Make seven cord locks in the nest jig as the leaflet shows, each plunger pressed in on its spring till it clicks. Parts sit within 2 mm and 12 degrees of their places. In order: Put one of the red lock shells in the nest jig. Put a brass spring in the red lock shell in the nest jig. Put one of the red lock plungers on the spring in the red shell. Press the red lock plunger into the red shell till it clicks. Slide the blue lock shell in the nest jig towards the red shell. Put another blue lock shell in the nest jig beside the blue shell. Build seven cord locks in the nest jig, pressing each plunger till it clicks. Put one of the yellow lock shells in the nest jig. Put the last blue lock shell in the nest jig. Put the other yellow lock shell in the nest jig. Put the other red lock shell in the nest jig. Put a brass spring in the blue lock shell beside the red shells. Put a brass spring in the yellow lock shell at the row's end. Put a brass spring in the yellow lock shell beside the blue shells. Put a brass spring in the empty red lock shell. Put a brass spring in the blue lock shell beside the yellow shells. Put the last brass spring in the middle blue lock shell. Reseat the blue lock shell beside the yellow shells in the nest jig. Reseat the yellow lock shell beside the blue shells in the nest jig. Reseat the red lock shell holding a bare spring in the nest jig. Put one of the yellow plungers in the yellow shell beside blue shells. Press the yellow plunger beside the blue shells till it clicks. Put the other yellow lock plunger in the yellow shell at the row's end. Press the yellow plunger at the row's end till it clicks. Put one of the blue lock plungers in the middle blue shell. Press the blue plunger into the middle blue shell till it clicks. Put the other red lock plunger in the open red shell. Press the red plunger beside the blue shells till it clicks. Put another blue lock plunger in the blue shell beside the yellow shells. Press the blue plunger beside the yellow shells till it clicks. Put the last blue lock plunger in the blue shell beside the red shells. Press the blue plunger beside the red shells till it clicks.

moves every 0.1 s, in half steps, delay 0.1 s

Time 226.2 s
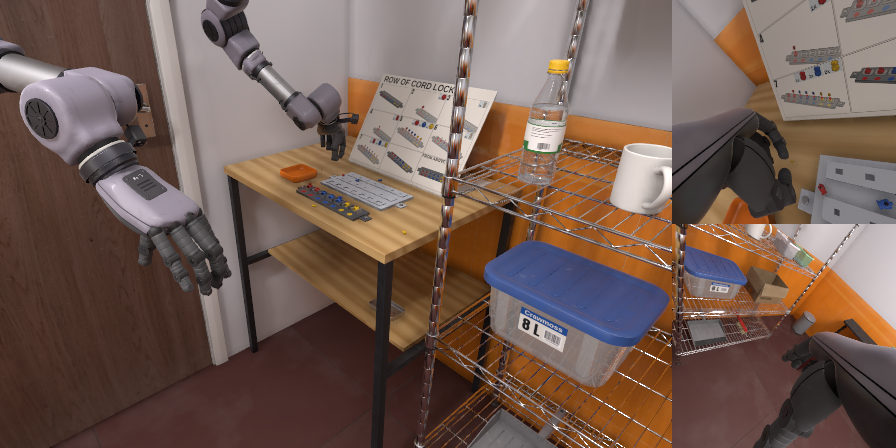C527 R448576372500600500594500465096t515488623i526605624m505606625r484606622l460602603e358505417 L499607570500600500493500400003t515467609i522441610m505457574r489460566l473462559e431511554

L496524530500468500500
L497518516500484500500
L497510506
L500504502
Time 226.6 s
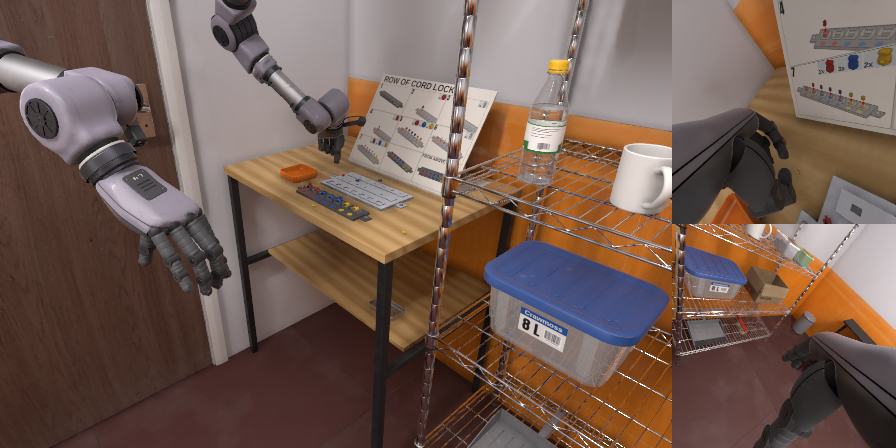C527 R448575371500600500594500465096t515488623i526605624m505606625r484606622l460602603e358505418 L499610574500600500508500400003t515467609i522441610m505457574r489460566l473462559e435513554

hold
hold
hold
L500508498
L500516498
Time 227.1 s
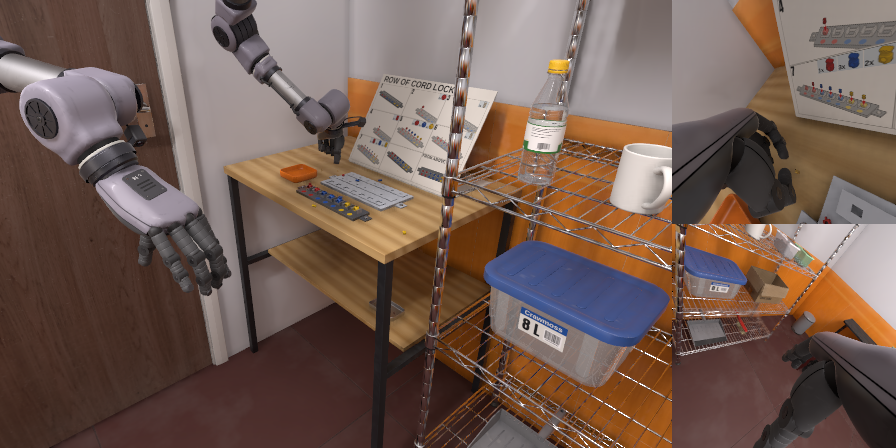C527 R448576372500600500594500465096t515488623i526605624m505606625r484606622l460602603e358505418 L499611574500600500508500400003t515467609i522441610m505457574r489460566l473462559e435513554

L500520498
L500520500
L500516500
L500514500
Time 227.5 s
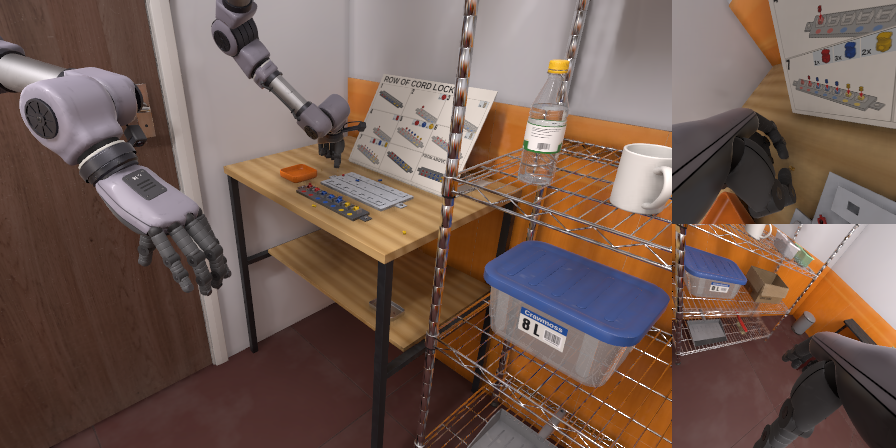C527 R448576372500600500594500465096t515488623i526605624m505606625r484606622l460602603e358505418 L499614574500600500508500400003t515467609i522441610m505457574r489460566l473462559e436516551

L500510500
L500506500
L500502500
hold
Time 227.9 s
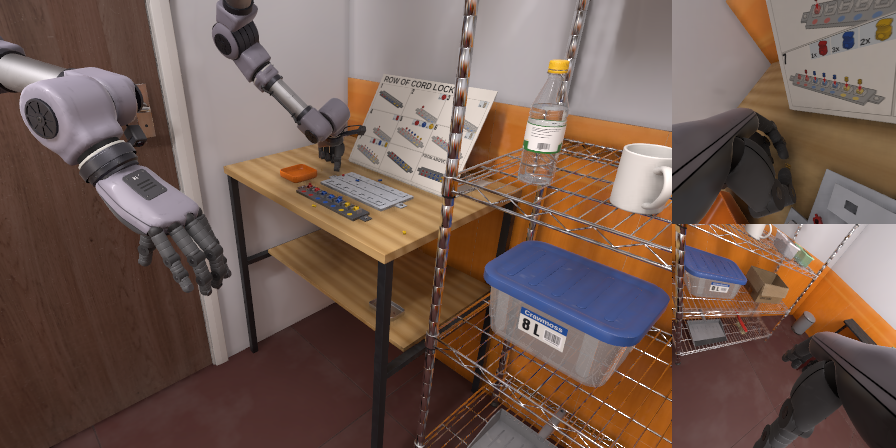C527 R448576372500600500594500465096t515488623i526605624m505606625r484606622l460602603e358505418 L499616574500600500508500400003t515467609i522441610m505457574r489460566l473462559e436518549

Lt500498500i500502500
Lt500495500i499505500
hold
Lt500496500i499505500
Lt500497500i499505500
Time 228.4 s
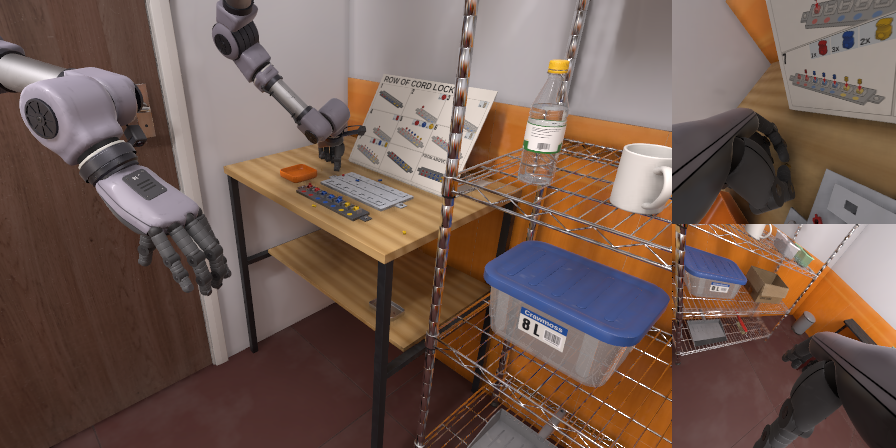C527 R448576372500600500594500465096t515488623i526605624m505606625r484606622l460602603e358505418 L499617574500600500508500400000t515462609i522446610m505457574r489460566l473462559e436518549

Lt500497500i499505500
Lt500496500
Lt501499498i500502498
Lt501497497i500503497m500500497r500500497l500500498
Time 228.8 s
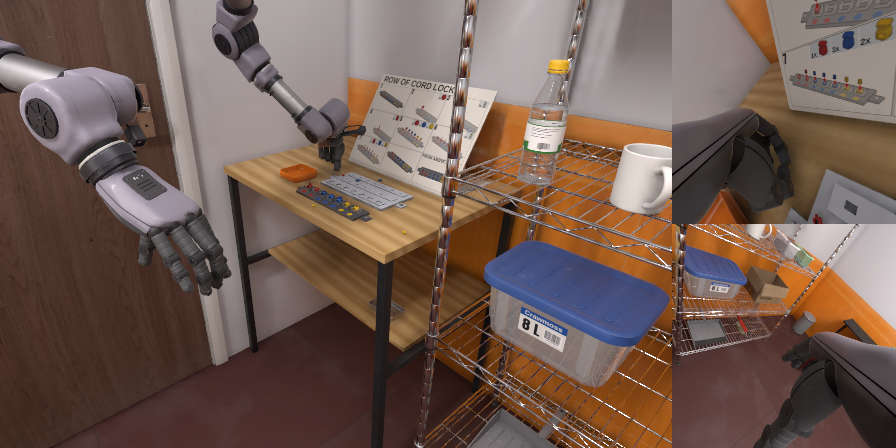C527 R448576372500600500594500465096t515488623i526605624m505606625r484606622l460602603e358505417 L499616574500600500508500400000t515461610i521448611m505457574r489460566l473462559e436518549

hold
Lt501495498i500505498m500500497r500500497l500500497
L500498500m500500497r500500497
L500488500
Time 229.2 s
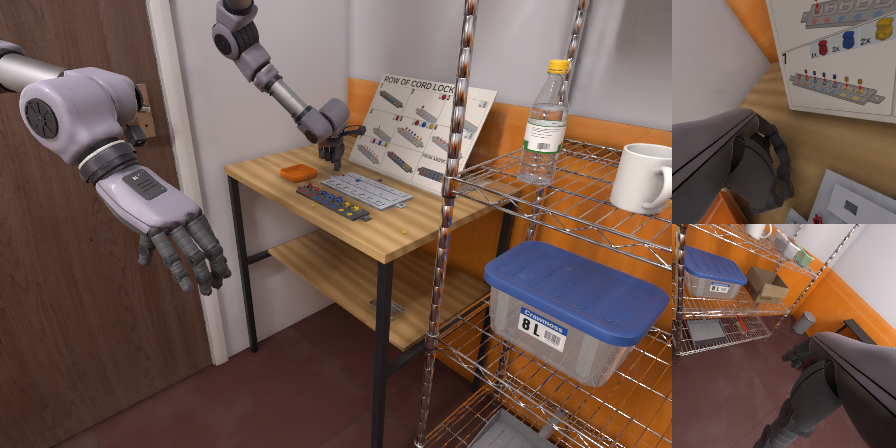C527 R448576372500600500594500465096t515488623i526605624m505606625r484606622l460602603e358505417 L499616574500600500508500400000t515462609i521449610m505457571r489460563l473462557e436518549

L499474496500498502500m500500497r500500497l500500498
L494464478500496500500
L486460455500492500500
L477466428500490500500m500499498r500499499l500499499
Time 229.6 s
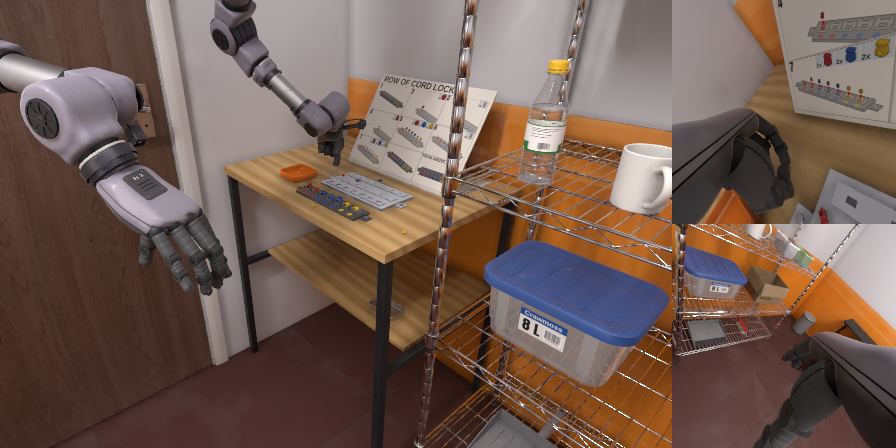C527 R448576372500600500594500465096t515488623i526605624m505606625r484606622l460602603e358505417 L498611571500600500510500400000t515462609i521449610m505457568r489460560l473462555e435515552

L472474409500486502500
L468482398500484502500
L469488394500484500500
L467494394500484500500
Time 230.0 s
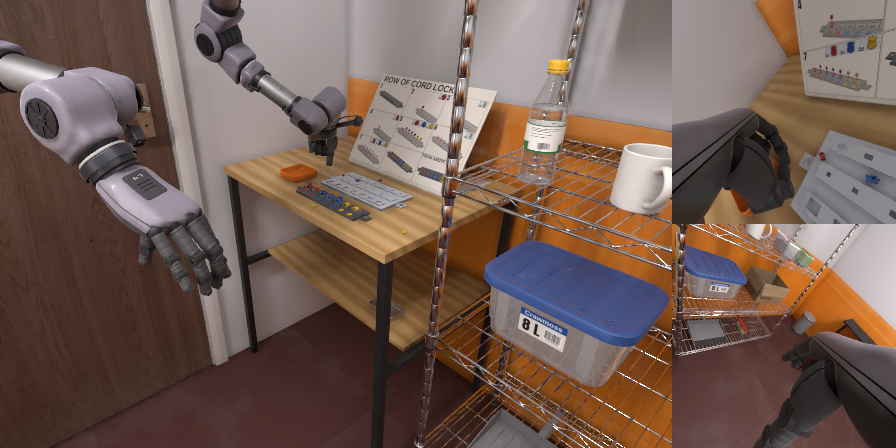C527 R448576372500600500594500465096t515488623i526605624m505606625r484606622l460602603e358505418 L492605553500600500519500402000t515462609i521449610m505456566r488459559l473462554e427518543

L469498396500484500500
L472502401500486500500
L474504412500488500500
L478506433500490502500
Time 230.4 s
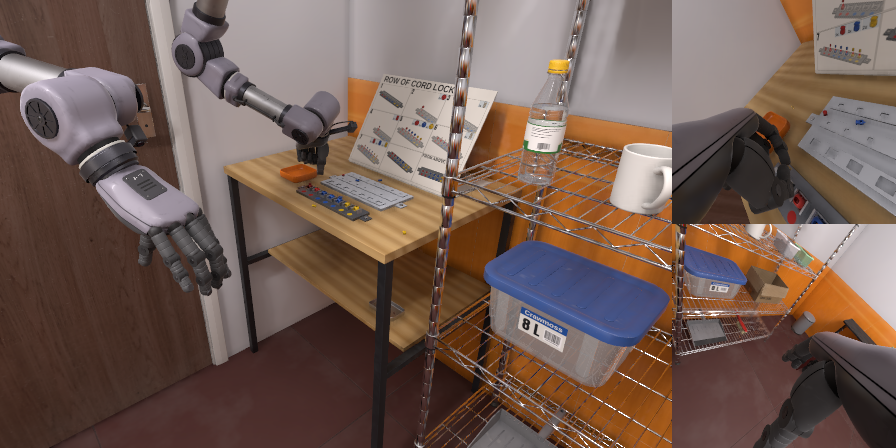C527 R448575371500600500594500465096t515488623i526605624m505606625r484606622l460602603e358505418 L485605530500600500531500405000t515462609i521449611m505456566r488459559l473462554e419526516

L485506452500492502500
L494506477
L498504489
L498502498
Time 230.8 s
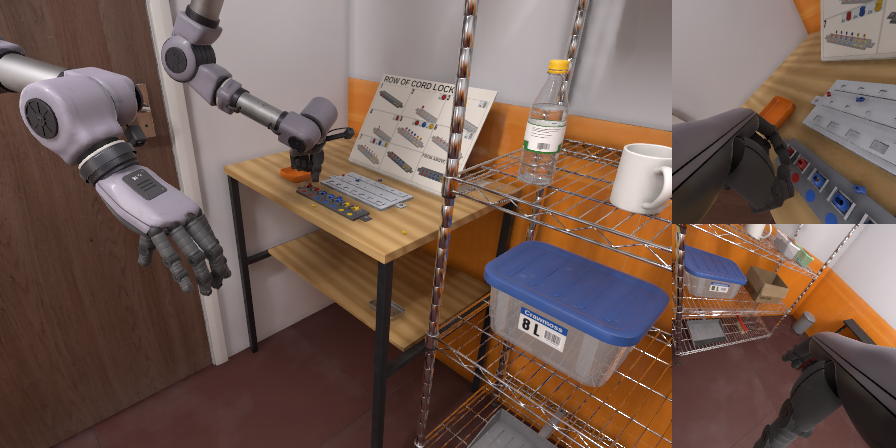C527 R448575371500600500594500465096t515488623i526605624m505606625r484606622l460602603e358505418 L483606523499600500534501406000t515462609i521449611m505456566r488459559l473462554e418527508

hold
hold
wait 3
L502502502
L504506509
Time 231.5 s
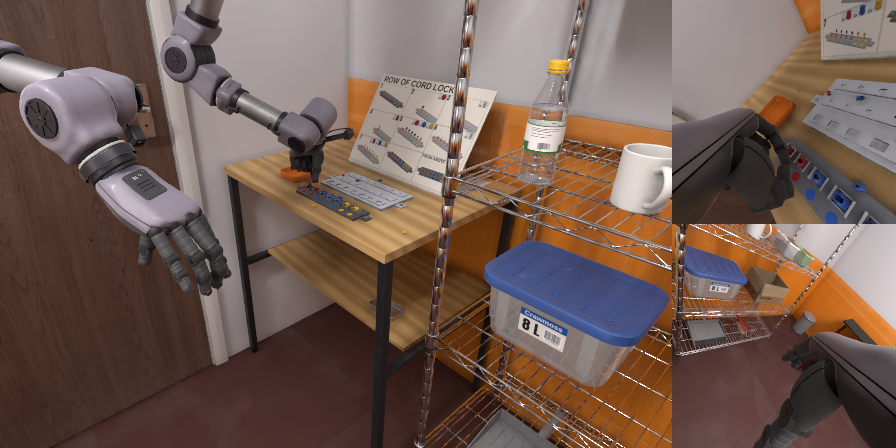C527 R448576372500600500594500465096t515488623i526605624m505606625r484606622l460602603e358505417 L483606523499600500534501406000t515462609i521449611m505456566r488459559l473462554e418527508

L507510516
L507514518
L507516516
L504516509
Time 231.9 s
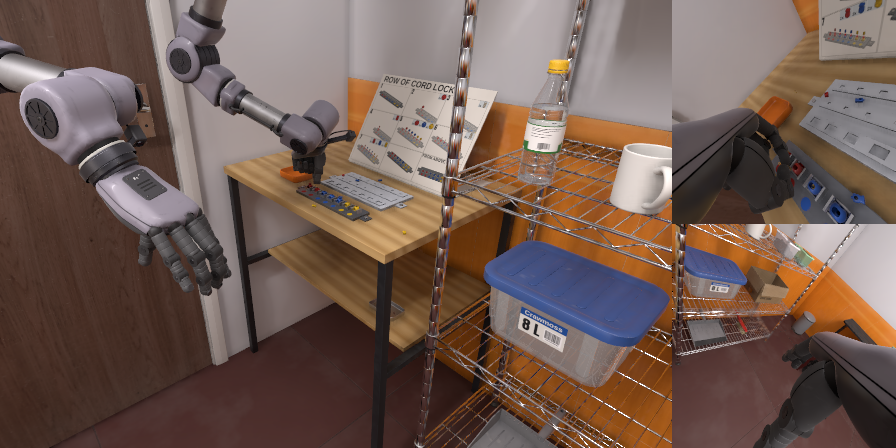C527 R448576372500600500594500465096t515488623i526605624m505606625r484606622l460602603e358505417 L484608526499600500534501406000t515462609i521449611m505456566r488459559l473462554e419527511

L501516504
L500512502
L502510500
L502506500
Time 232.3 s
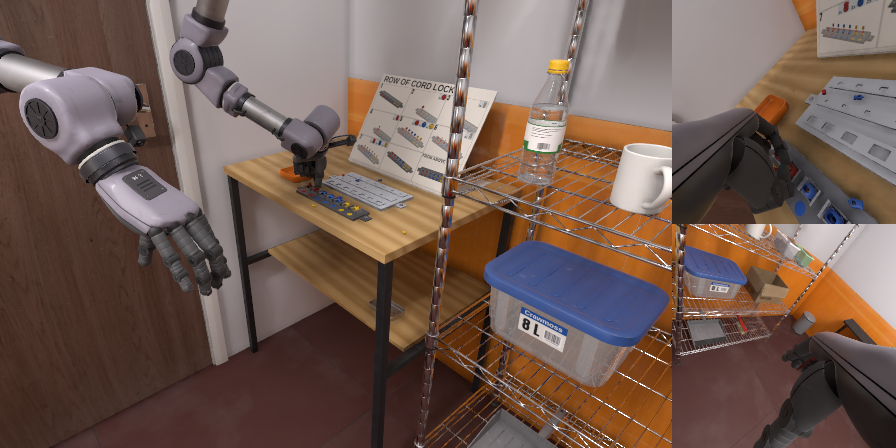C527 R448576372500600500594500465096t515488623i526605624m505606625r484606622l460602603e358505417 L485611527499600500534501406000t515462609i521449611m505456566r488459559l473462554e421528512

L500504500
hold
hold
L500500500
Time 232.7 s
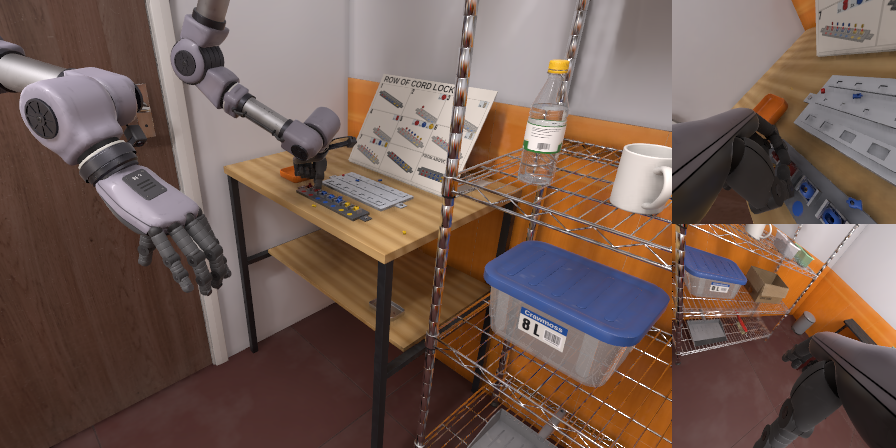C527 R448576372500600500594500465096t515488623i526605624m505606625r484606622l460602603e358505418 L485612527499600500534501406000t515462609i521449611m505456566r488459559l473462554e421528512

hold
Lt501496499i500504498
Lt500499499i500501499
Lt500501500i500499500
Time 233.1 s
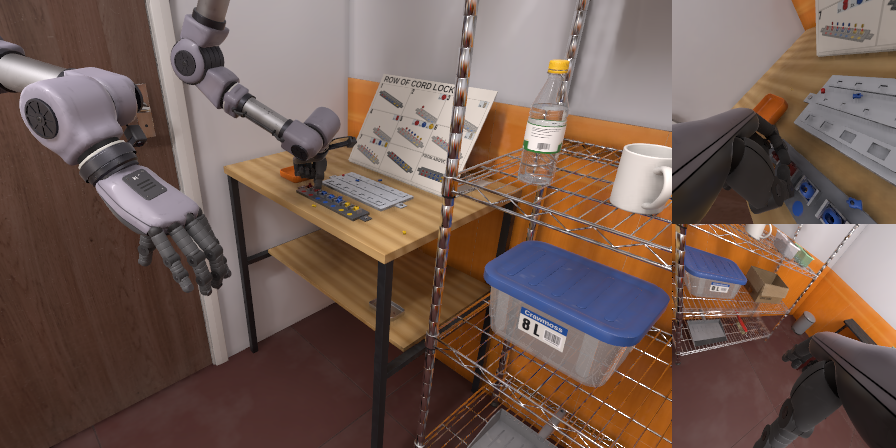C527 R448576372500600500594500465096t515488623i526605624m505606625r484606622l460602603e358505418 L485612527499600500534501406000t515462609i521449611m505456566r488459559l473462554e421528512

hold
Lt500502500i500498500
Lt500504500i500495500m500501503r500501503l500500502
Lt501507499i501492499m500501505r500501505l500501504
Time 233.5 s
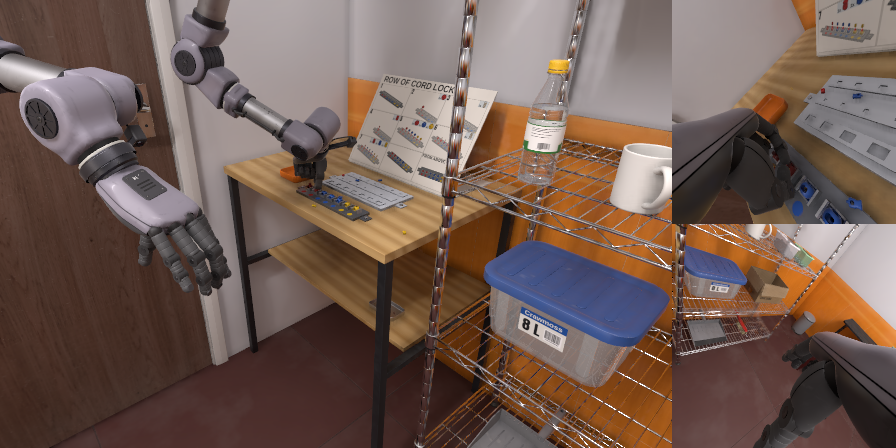C527 R448576372500600500594500465096t515488623i526605624m505606625r484606622l460602603e358505418 L485612527499600500534501406000t515463609i521447610m505456566r488459559l473462554e422528512

Lt501505499m500500506r500501505l500501504
Lt500502500m500500505r500500504l500501503
Lt500499500i500499500l500500502
hold
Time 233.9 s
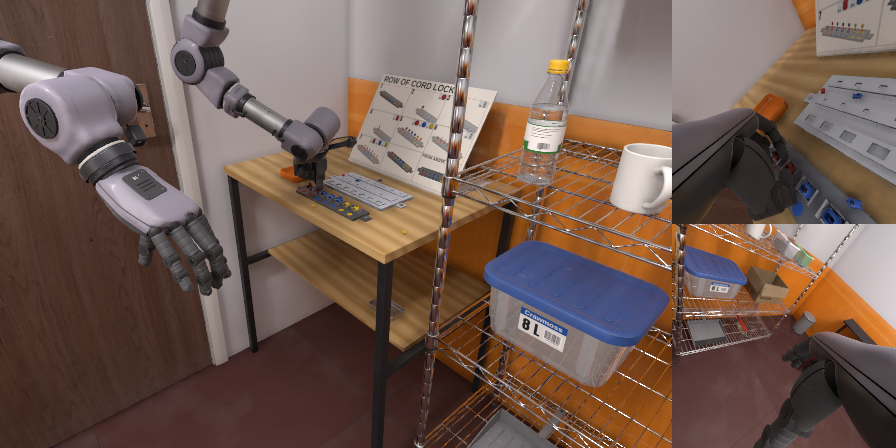C527 R448576372500600500594500465096t515488623i526605624m505606625r484606622l460602603e358505417 L485612527499600500534501406005t516468608i522440610m505456573r489460565l473463558e422528512

L500498500m500500501r500500501
L500494500
L500486500
L500482500
L500484500
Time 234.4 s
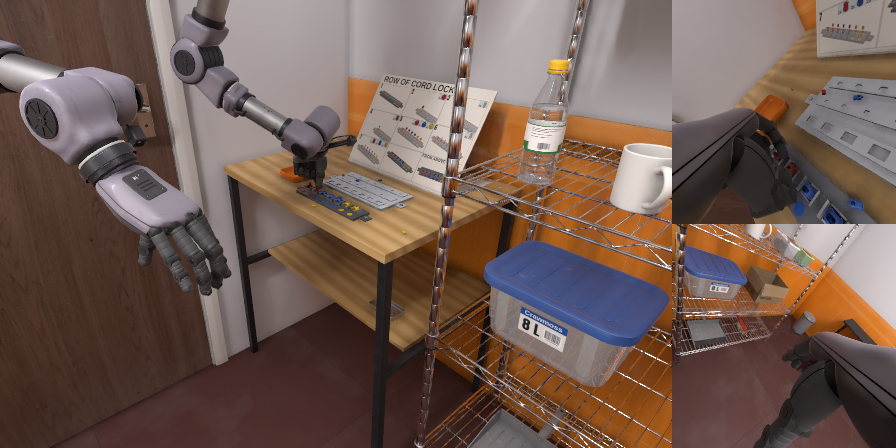C527 R448576372500600500594500465096t515488623i526605624m505606625r484606622l460602603e358505417 L485610527499600500534501406004t516467608i522440610m505456574r489460566l473462559e421528512

L500488500
hold
hold
hold
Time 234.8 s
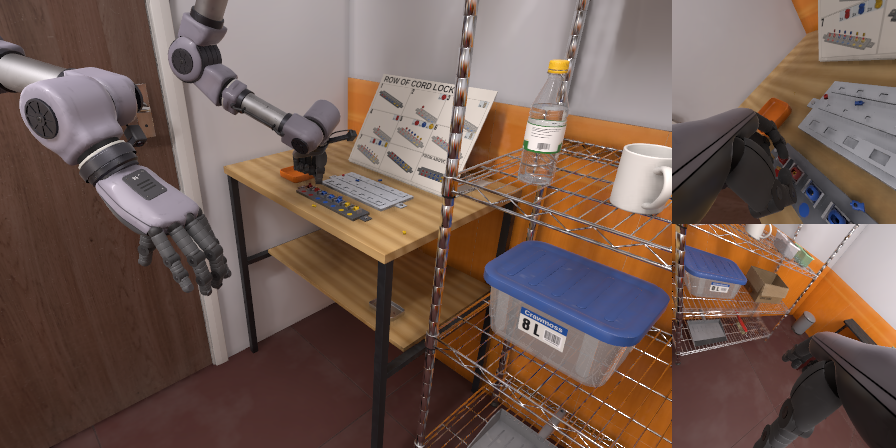C527 R448576372500600500594500465096t515488623i526605624m505606625r484606622l460602603e358505417 L485608527499600500534500406004t516467608i522440610m505456574r489460566l473462559e420527512

L500488502
L501478506
L501474529500504498500
L502478555500510498500
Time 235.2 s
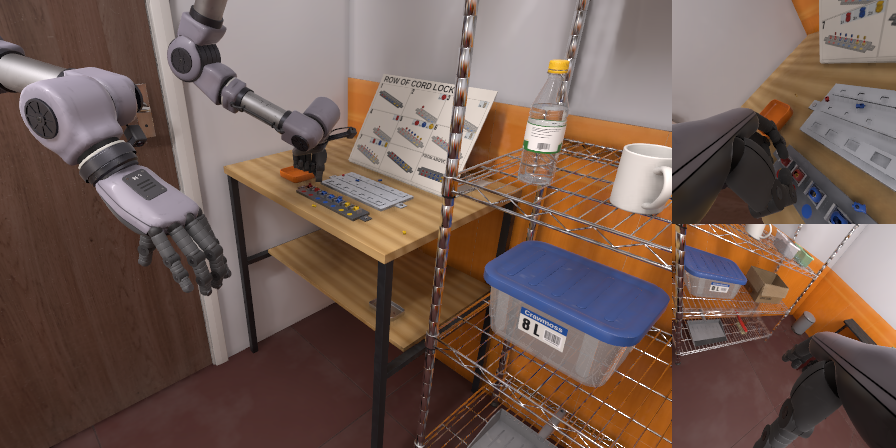C527 R448575371500600500594500465096t515488623i526605624m505606625r484606622l460602603e358505417 L485606528499600500534500406004t516467608i522440610m505456574r489460566l473462559e419527513

L501484580500514500500
L503490590500514500500
L502496596500514500500
L502502600500516500500
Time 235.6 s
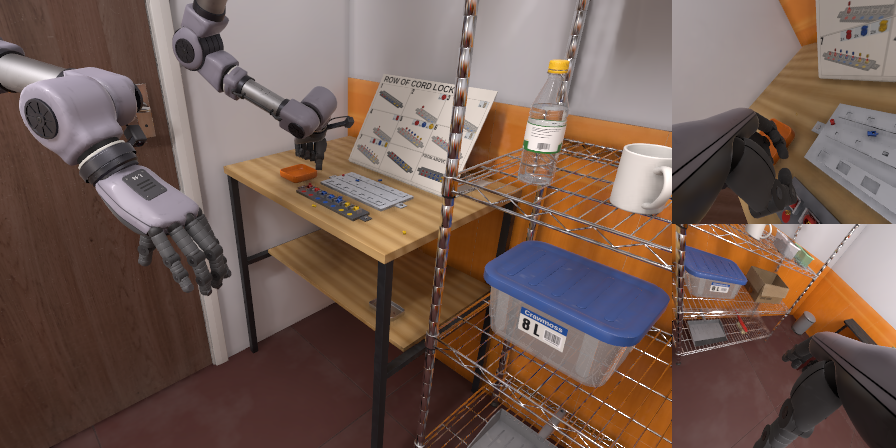C527 R448576372500600500594500465096t515488623i526605624m505606625r484606622l460602603e358505417 L485603542500600500526500403004t516467608i522440610m505456574r489460566l473462559e419521530

L502506598498516500500
L503512594498514498500
L502518588500514498500
L502524576500512500500
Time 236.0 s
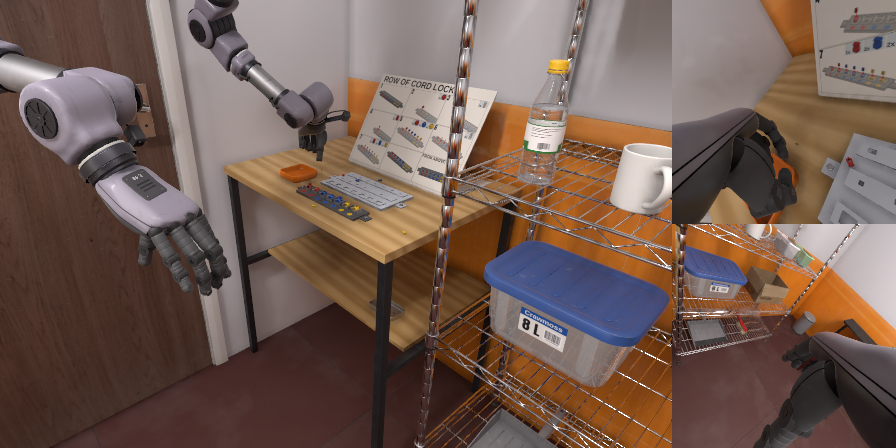C527 R448576372500600500594500465096t515488623i526605624m505606625r484606622l460602603e358505417 L486604563500600499515499401004t516467608i522440610m505456574r489460566l473462559e423510551

L500526553500508500500
L500524531500506500500
L500518512
L501510504
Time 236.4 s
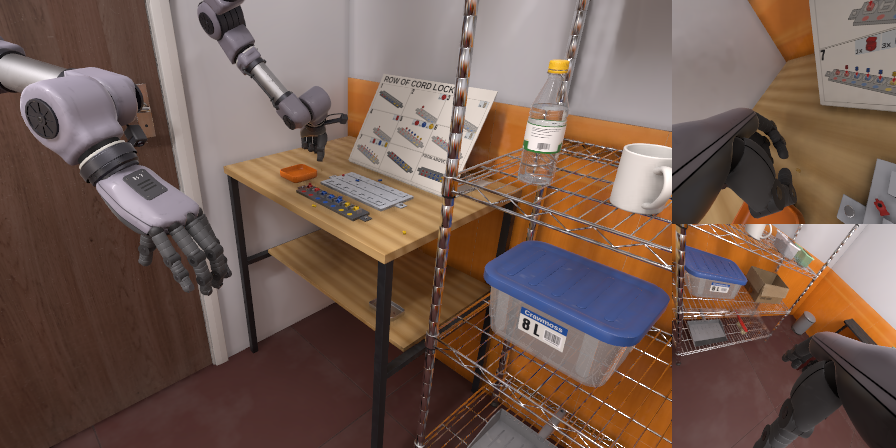C527 R448576372500600500594500465096t515488623i526605624m505606625r484606622l460602603e358505417 L486609575500600499508499400004t516467608i522440610m505456574r489460566l473462559e427507556

hold
hold
hold
L500508500502500498500
L500518500
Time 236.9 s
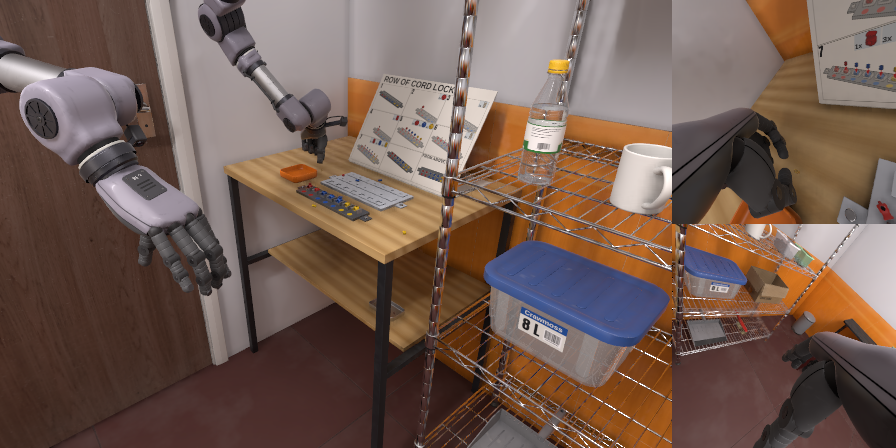C527 R448576372500600500594500465096t515488623i526605624m505606625r484606622l460602603e358505418 L486610575500600499508499400004t516467608i522440610m505456574r489460566l473462559e427508556

L498522498502500500500
L500520498
L500516500
L500512500
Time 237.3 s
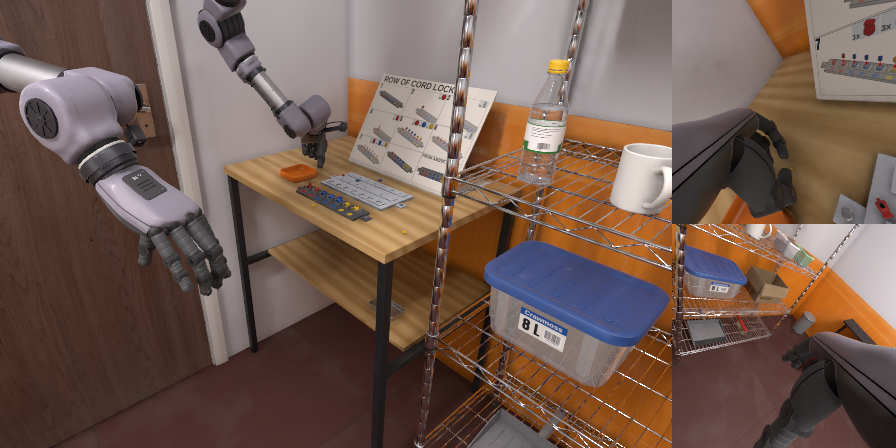C527 R448576372500600500594500465096t515488623i526605624m505606625r484606622l460602603e358505418 L486614575500600501508501400004t516467608i522440610m505456574r489460566l473462559e428511552

L500508500
L500506500
hold
hold
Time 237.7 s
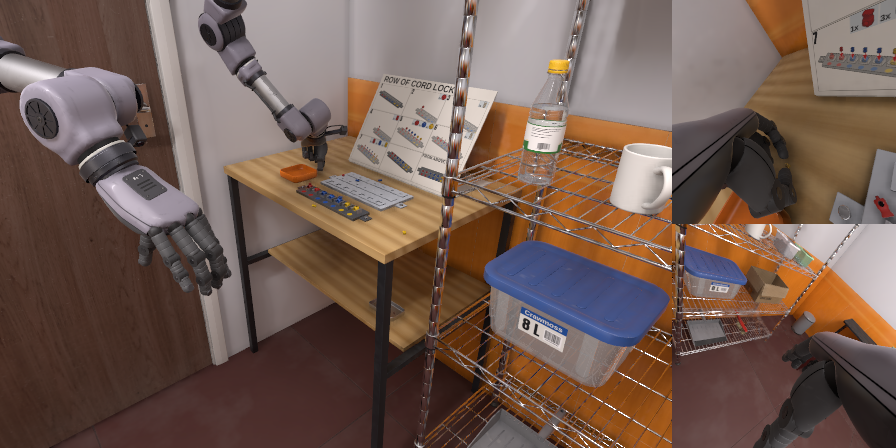C527 R448576372500600500594500465096t515488623i526605624m505606625r484606622l460602603e358505418 L486616575500600501508501400004t516467608i522440610m505456574r489460566l473462559e428513551

Lt500499500i500502500
Lt500496500i500505500
hold
Lt500496500i500505500
Lt500497500i500505500
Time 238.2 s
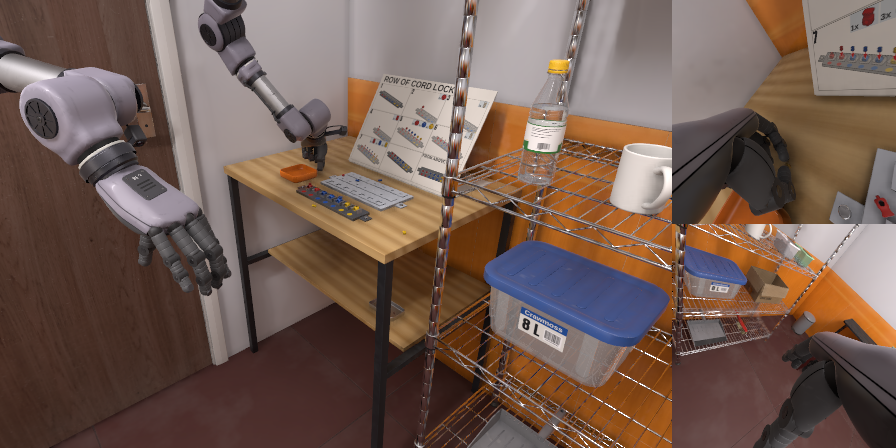C527 R448576372500600500594500465096t515488623i526605624m505606625r484606622l460602603e358505418 L486617575500600501508501400000t516464608i522444610m505456574r489460566l473462559e428513550

Lt500497500i500505500
Lt500497500
Lt500500499i500501499
Lt501498498i500503497m500500498r500500498l500500499
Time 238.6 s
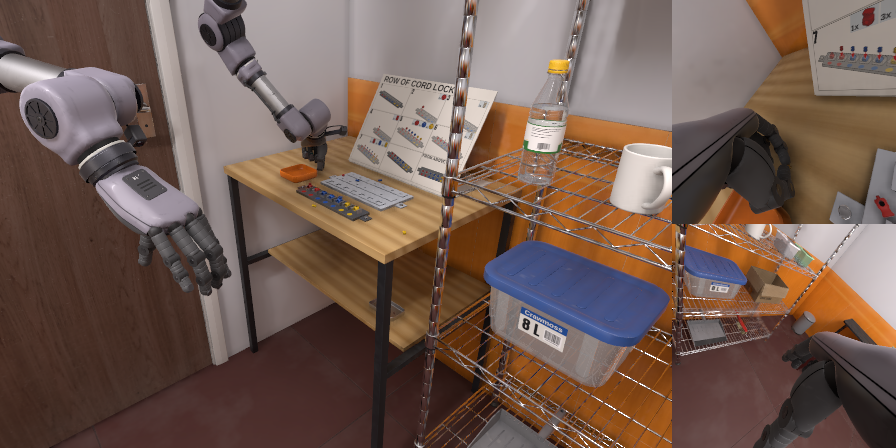C527 R448576372500600500594500465096t515488623i526605624m505606625r484606622l460602603e358505417 L486616575500600501508501400000t515462609i521448611m505456574r489460566l473462559e428513551

Lm500500497r500500497l500500497
Lt501496498i500504498m500500497
Lm500500497r500500497
Li500503499m500500497r500500497l500500498
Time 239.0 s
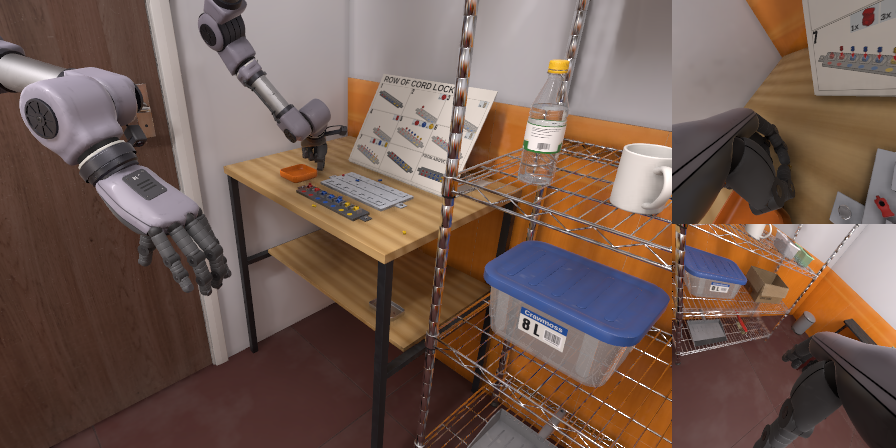C527 R448576372500600500594500465096t515488623i526605624m505606625r484606622l460602603e358505417 L486616575500600501508501400000t516462608i521449609m505456571r489460563l473462557e428513551

Lm500500497
Lm500500497r500499498l500499498
L500498500
L500488500
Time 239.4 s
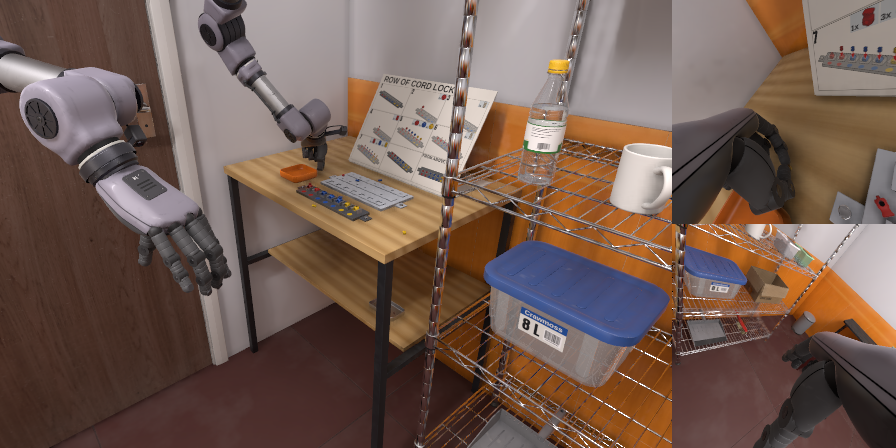C527 R448576372500600500594500465096t515488623i526605624m505606625r484606622l460602603e358505418 L486616575500600501508501400000t516462608i521449610m505456568r489459560l473462555e428513551

L500476498500502500500
L504470491500510500500
L506472481500520500500
L508478469500530500500
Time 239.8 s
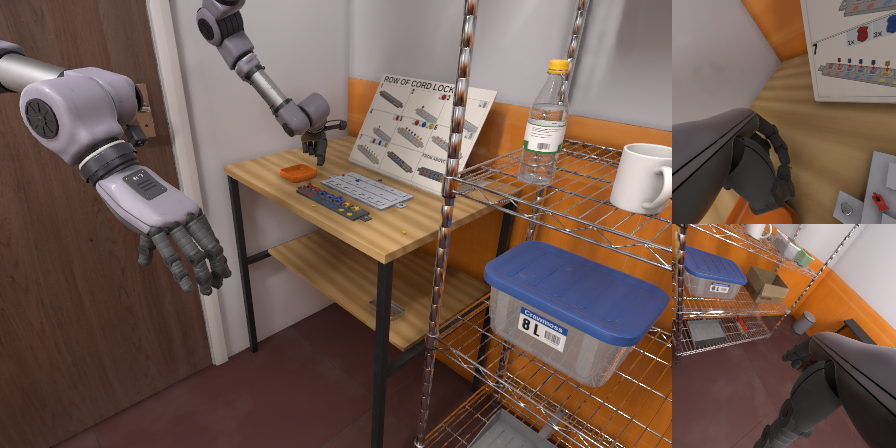C527 R448576372500600500594500465096t515488623i526605624m505606625r484606622l460602603e358505417 L487612574500600501503501400000t516462608i521449610m505456567r488459560l473461554e427510553

L507484465500536500500
L507488463500538500500
L507490463500538500500
L509492461498538500500
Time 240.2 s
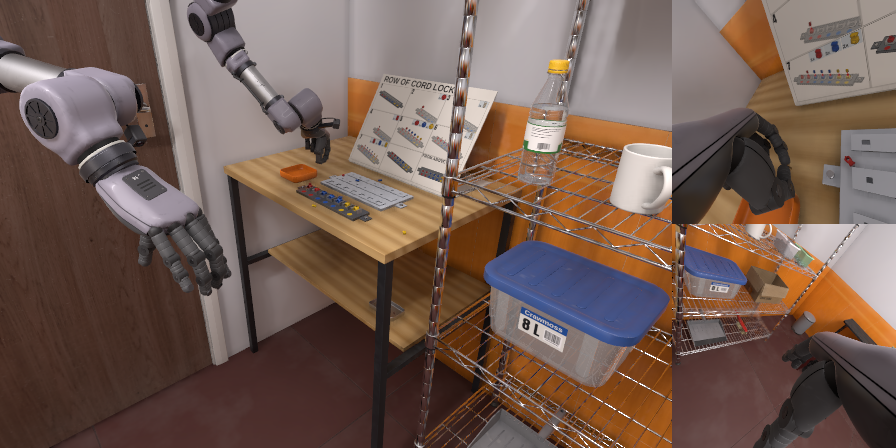C527 R448576372500600500594500465096t515488623i526605624m505606625r484606622l460602603e358505418 L488608567500600501478501403000t516462608i521449610m505456567r488459560l473461554e422507552

L509492461498538500500
L509494463500538500500
L509494463500538500500
L509496463500538500500
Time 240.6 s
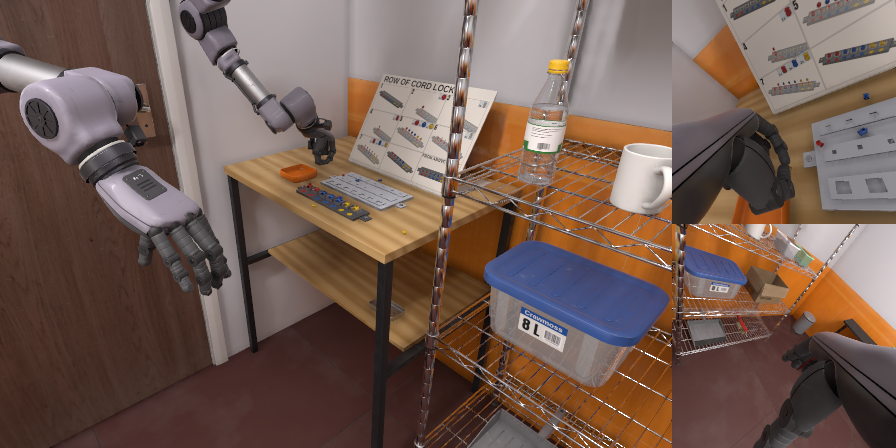C527 R448576372500600500594500465096t515488623i526605624m505606625r484606622l460602603e358505418 L490607559500600501452501413000t516462608i521449610m505456567r488459560l473461554e417506550

L509496465498538500500
L507496463498538500500
L507496463498538500500
L509496463500538500500
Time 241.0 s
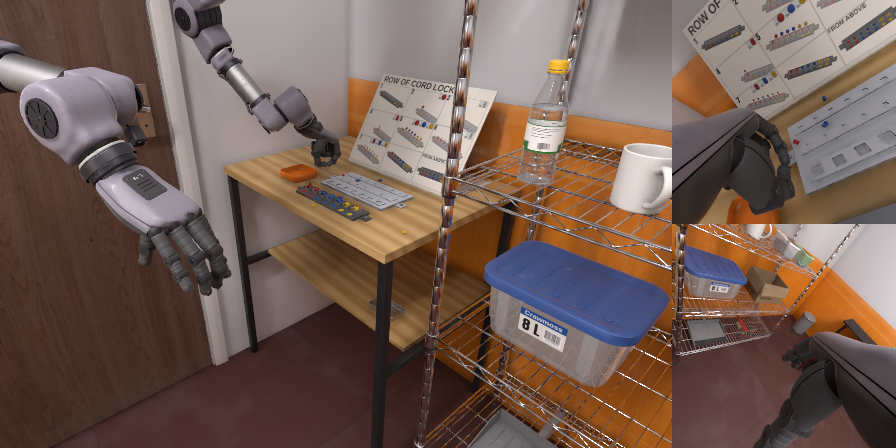C527 R448576372500600500594500465096t515488623i526605624m505606625r484606622l460602603e358505418 L492606551500600500430500429000t516462608i521449610m505456567r488459560l473461554e415505549

L509496463500538500500
L509498463498538500500
L509498463498538500500
L509498463500538500500
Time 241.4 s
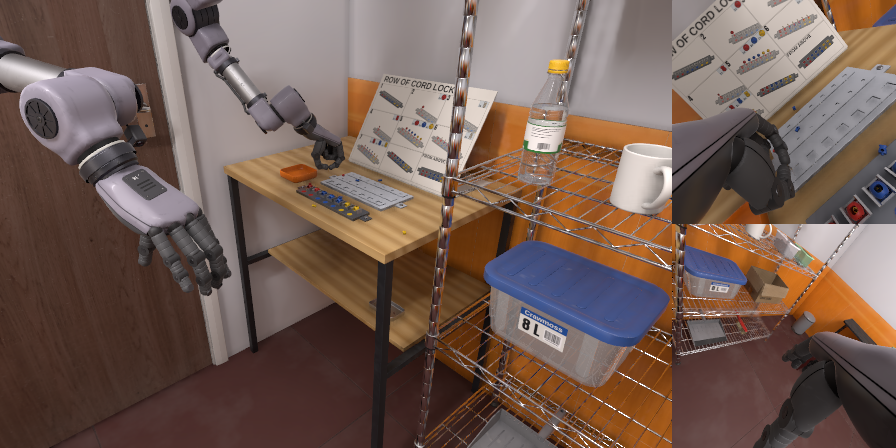C527 R448576372500600500594500465096t515488623i526605624m505606625r484606622l460602603e358505418 L494605543500600500413500451000t516462608i521449610m505456567r488459560l473461554e413504548

L509498461500538500500
L509498463498538500500
L511498463498538500500
L511498463498538500500
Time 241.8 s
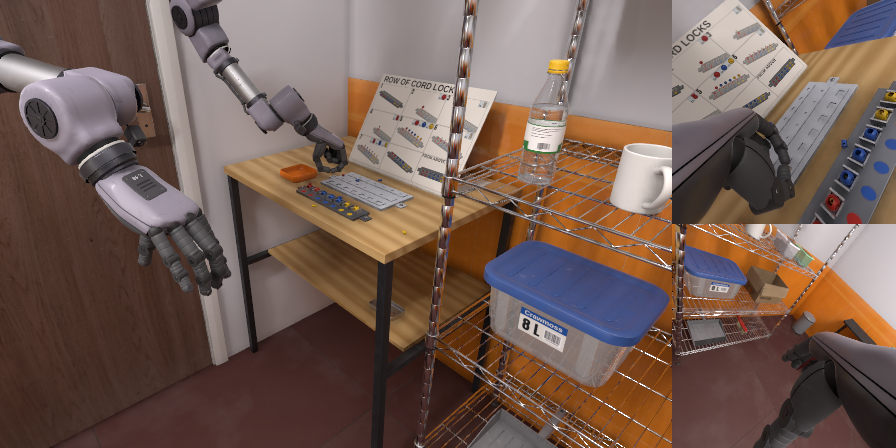C527 R448576372500600500594500465096t515488623i526605624m505606625r484606622l460602603e358505418 L495605535500600501403500477000t516462608i521449610m505456567r488459560l473461554e413504548

L509498463498536500500
L508500467500534500500
L507500473500530500500
L507500475500524500500
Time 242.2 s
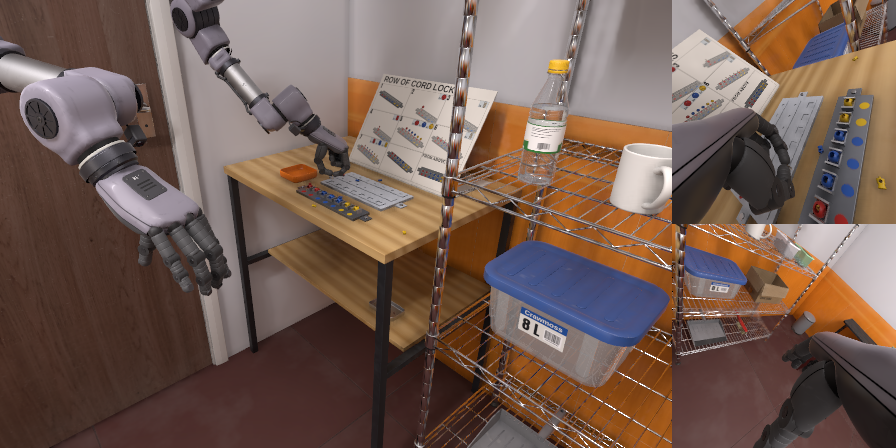C527 R448576372500600500594500465096t515488623i526605624m505606625r484606622l460602603e358505418 L497605527500600500400500504000t516462608i521449610m505456567r488459560l473461554e413506547

L504500478500522500500
L504500480500520500500
L505500485500518502500
L505500483500518502500
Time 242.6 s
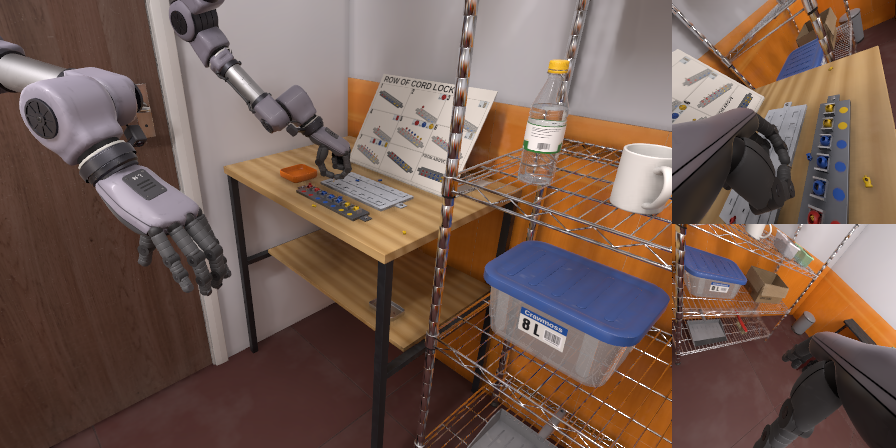C527 R448576372500600500594500465096t515488623i526605624m505606625r484606622l460602603e358505418 L498605524500600500402500517000t516462608i521449610m505456567r488459560l473461554e413507545

L504500480500520500500
L504500480500520500500
L504500480500520500500
L506500479500524500500
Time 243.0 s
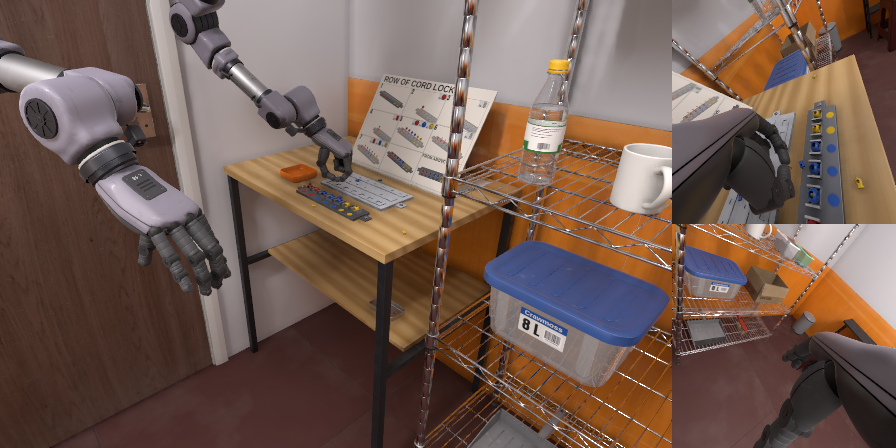C527 R448576372500600500594500465096t515488623i526605624m505606625r484606622l460602603e358505418 L499605520500600500405500531000t516462608i521449610m505456567r488459560l473461554e413508544

L506500477500526500500
L507500475500526500500
L507502473500528500500
L506502471500530502500t500497499r500500499l500499499
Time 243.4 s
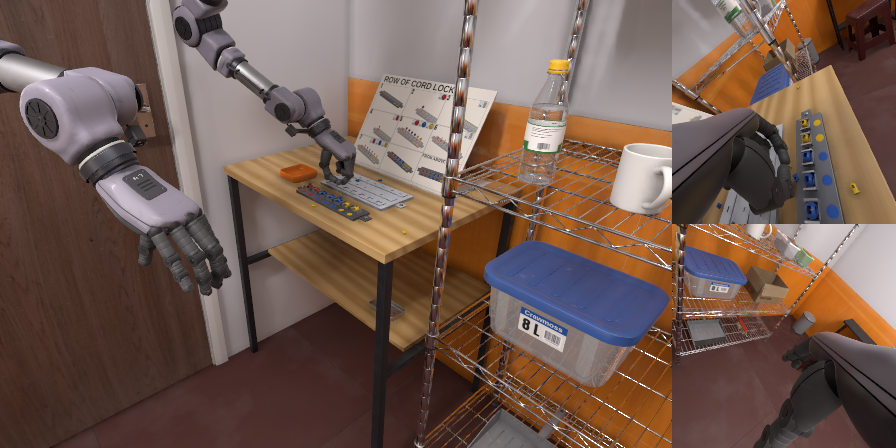C527 R448576372500600500594500465096t515488623i526605624m505606625r484606622l460602603e358505418 L500605515500600500412500547000t516462608i521449610m505456567r488459560l473461554e415510544

L507502473500528502500
L506504479500522500500
L505504485500516500500
hold
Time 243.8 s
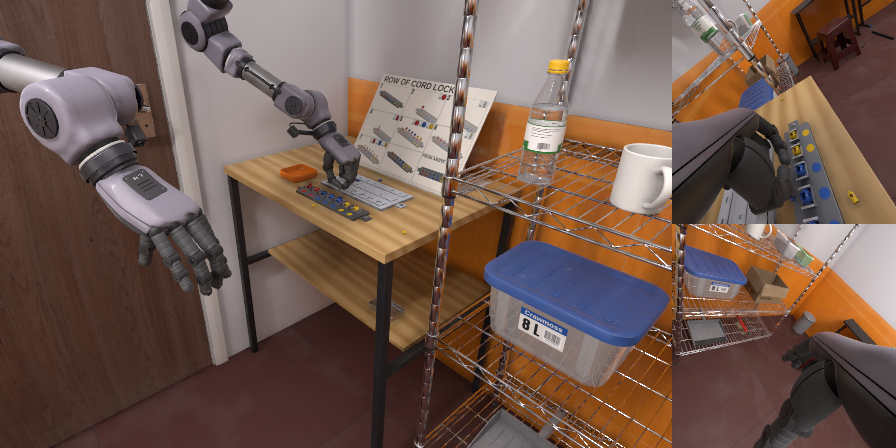C527 R448576372500600500594500465096t515488623i526605624m505606625r484606622l460602603e358505418 L502606509500600500422500562000t515462608i521449610m505456567r488459559l472461553e419512544

L500502498500504500500
hold
hold
hold
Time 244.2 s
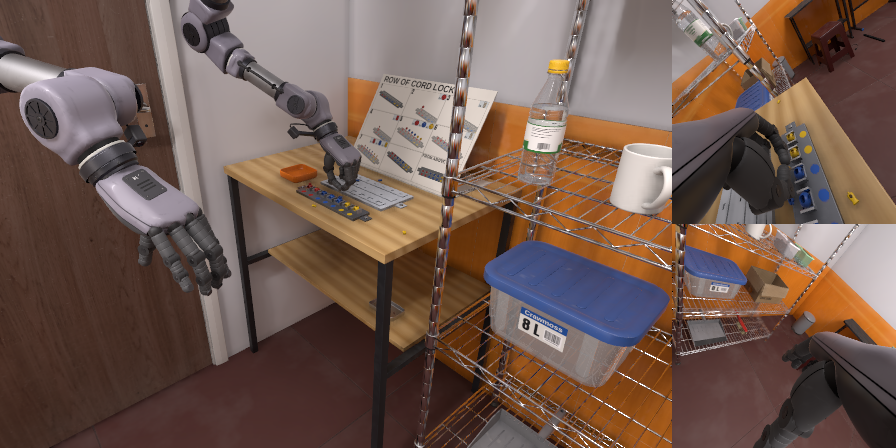C527 R448576372500600500594500465096t515488623i526605624m505606625r484606622l460602603e358505418 L502606509500600500424500565000t515462608i521449610m505456567r488459559l472461553e419513544

L500504500
L498510498
L496516497
L498518498
L498518500
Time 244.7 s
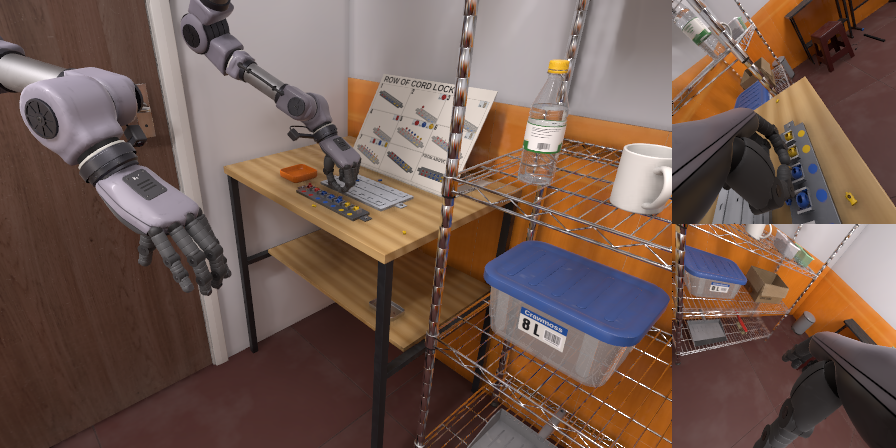C527 R448576372500600500594500465096t515488623i526605624m505606625r484606622l460602603e358505418 L501609508500600500424500565000t515462608i521449610m505456567r488459559l472461553e420515542

L500514500
L498512500
L500510500
hold
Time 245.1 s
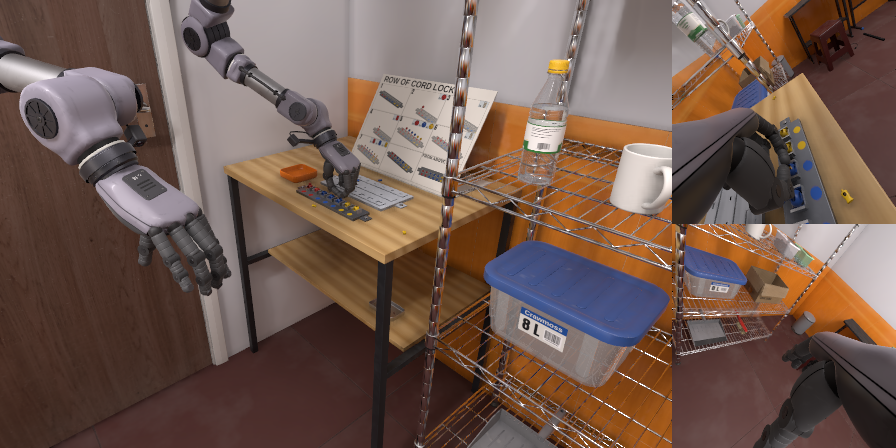C527 R448576372500600500594500465096t515488623i526605624m505606625r484606622l460602603e358505418 L501611508500600500424500565000t515462608i521449610m505456567r488459559l472461553e420516541

L502504500
hold
L500502500
hold
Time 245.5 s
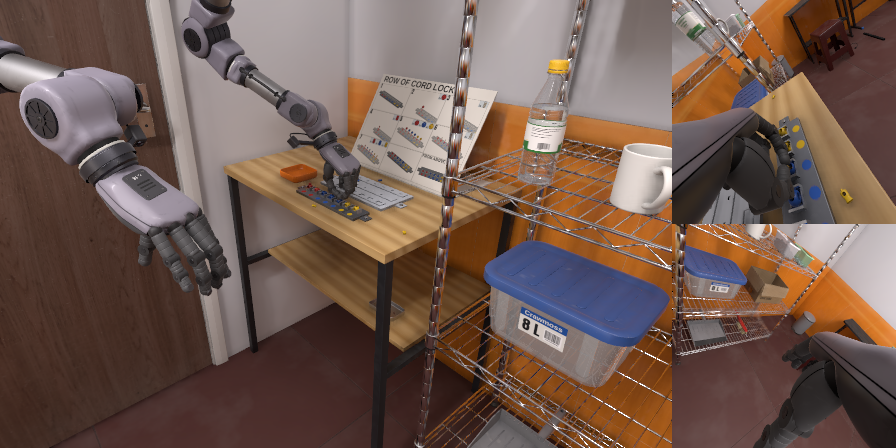C527 R448576372500600500594500465096t515488623i526605624m505606625r484606622l460602603e358505418 L501612508500600500424500565000t515462608i521449610m505456567r488459559l472461553e420516540

hold
L500502500500498500500
L500502500500496500500
hold
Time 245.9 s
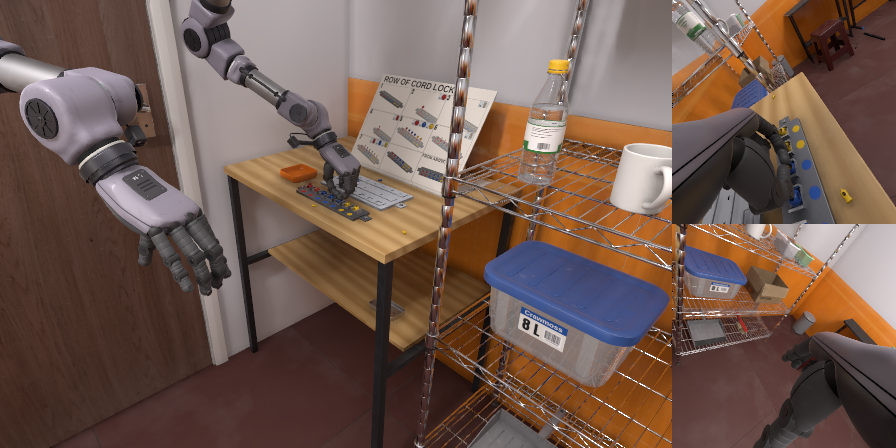C527 R448576372500600500594500465096t515488623i526605624m505606625r484606622l460602603e358505418 L501612508500600500423500564000t515462608i521449610m505456567r488459559l472461553e420516540

hold
L500502500500504500500
L500502500500508500500
hold
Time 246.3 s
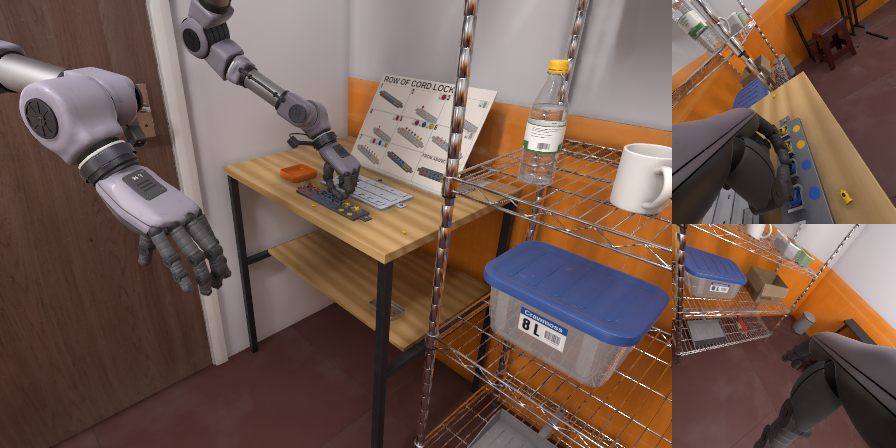C527 R448576372500600500594500465096t515488623i526605624m505606625r484606622l460602603e358505417 L501612508500600500423500564000t515462608i521449610m505456567r488459559l472461553e420516540

hold
hold
Lt501498499i500502499
Lt501500500i500501500
